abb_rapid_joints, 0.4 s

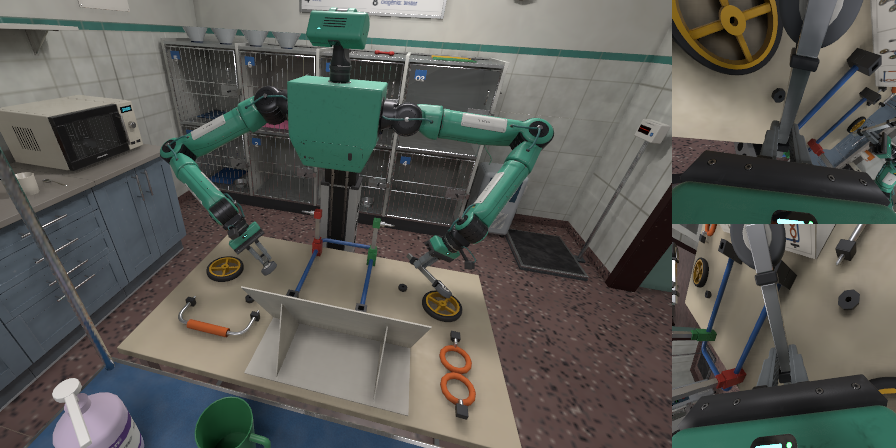R joints 39 57 -72 115 -98 46 6, 436 -144 93, 2 64 -77, 63 -60 -49, 15. L joints 14 90 -57 118 -67 40 32, 337 374 110, 1 -58 -81, 49 -71 51, 15. Torso joints 760. Base. Camera 1204 249 761, -84 -17 -52, -23 97 5
T_ROB_R: MoveAbsJ [39.1,56.6,-72.1,115.0,-98.3,46.0,5.8], vmax, fine, tool0;
T_ROB_R: g_MoveTo 15.1;
T_ROB_L: MoveAbsJ [14.2,90.3,-56.6,118.2,-66.8,39.9,32.1], vmax, fine, tool0;
T_ROB_L: g_MoveTo 15.1;
Set_torso [759.6];
Set_base [0.0,0.0,0.0];

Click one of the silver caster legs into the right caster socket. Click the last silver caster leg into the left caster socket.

T_ROB_R: MoveAbsJ [35.5,55.3,-67.2,108.6,-79.7,41.4,-25.1], vmax, fine, tool0;
T_ROB_R: g_MoveTo 0.0;
T_ROB_L: MoveAbsJ [15.3,87.3,-54.8,114.5,-59.9,42.2,10.2], vmax, fine, tool0;
T_ROB_L: g_MoveTo 0.0;
Set_base [-0.1,0.1,0.0];
